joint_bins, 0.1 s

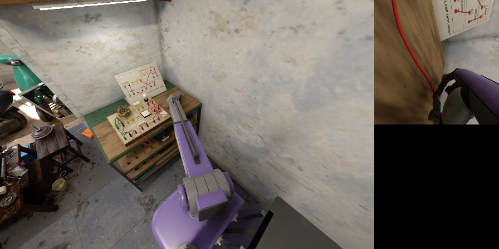R joints 27 78 243 -49 -37 9, 753 -479 894, -18 -65 -74, 94 -34 7, 0, tips 17 38 103, 22 58 104, 7 32 71, -8 28 66, -17 31 57. Torso joints 697. Base. Head -42 50. Camera 14 118 1673, 48 -43 -76, -67 -74 0

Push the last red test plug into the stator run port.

123 133 123 127 116 147 0 128 128 128 128 128 128 128 128 128 128 128 128 128 128 128 128 128 128 128 128 128
